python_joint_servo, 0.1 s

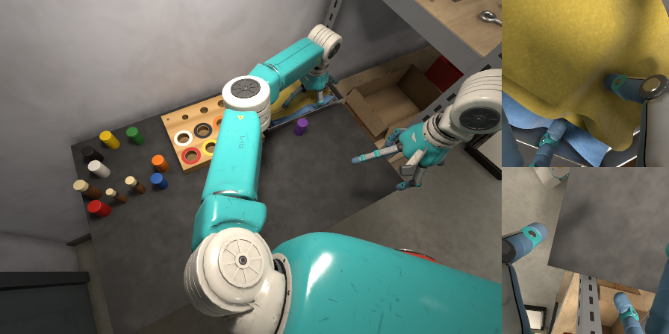R joints 137 26 -115 101 138 -54 55, 369 1 171, 1 0 -100, 95 30 1, 92, tips 0 -53 123, 96 0 108, 0 52 123, -96 0 109. L joints 76 31 -62 48 -101 80 72, 635 214 19, 10 -8 -99, 73 69 1, 55, tips 0 32 123, 96 0 108, 0 -37 122, -98 0 106. Torso joints 398. Base. Camera 53 261 642, 40 9 -91, 30 -95 4
right.servo_j([2.394, 0.454, -2.011, 1.763, 2.413, -0.940, 0.956])
right.gripper.move(0.092)
right.move_thumb(0.000, -0.053, 0.123)
right.move_index(0.096, 0.000, 0.108)
right.move_middle(0.000, 0.052, 0.123)
right.move_ring(-0.096, 0.000, 0.109)
left.servo_j([1.319, 0.549, -1.083, 0.832, -1.769, 1.399, 1.263])
left.gripper.move(0.055)
left.move_thumb(0.000, 0.032, 0.123)
left.move_index(0.096, 0.000, 0.108)
left.move_middle(0.000, -0.037, 0.122)
left.move_ring(-0.098, 0.000, 0.106)
torso.move(0.398)
base.move(0.000, 0.000, 0.000)

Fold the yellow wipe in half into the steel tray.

right.move_index(0.096, 0.000, 0.109)
right.move_middle(0.000, 0.053, 0.123)
right.move_ring(-0.097, 0.000, 0.108)
left.servo_j([1.320, 0.548, -1.082, 0.829, -1.766, 1.401, 1.260])
left.gripper.move(0.069)
left.move_thumb(0.000, 0.033, 0.123)
left.move_index(0.098, 0.000, 0.106)
left.move_middle(0.000, -0.049, 0.123)
base.move(0.000, 0.000, 0.001)
